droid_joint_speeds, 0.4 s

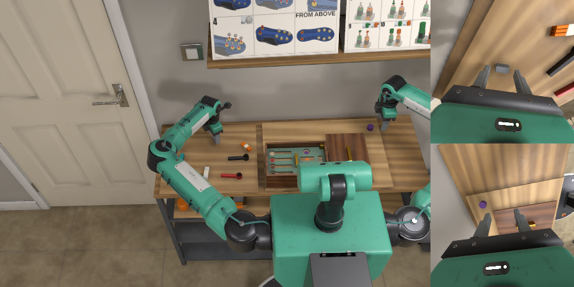R joints 102 51 -104 92 -83 85 -50, 633 -331 157, 0 0 -100, -100 2 0, 53. L joints 95 46 -112 77 98 -73 -34, 685 371 49, 0 0 -100, -89 -46 0, 54. Torso joints 588. Base. Camera -534 214 1637, 59 8 -80, 1 -100 -9

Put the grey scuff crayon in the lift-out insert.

[0.00, 0.00, 0.00, 0.00, 0.00, 0.00, 0.00, 0.52, -0.04, -0.01, 0.00, -0.02, -0.02, 0.04, 0.00, 0.50, 0.000, 0.000, 0.000, 0.000]
